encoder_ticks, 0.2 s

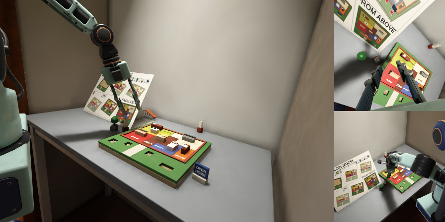R joints -102 43 -80 127 -129 -34 -75, 426 213 125, 39 -7 -92, 84 -37 39, 48. Torso joints 338. Base. Camera 109 -352 283, 66 71 -24, 74 -66 10
882,2535,1143,3492,585,1663,1195,48,338,0,0,2048

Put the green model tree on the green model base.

838,2496,1141,3540,657,1723,1224,48,338,0,0,2048
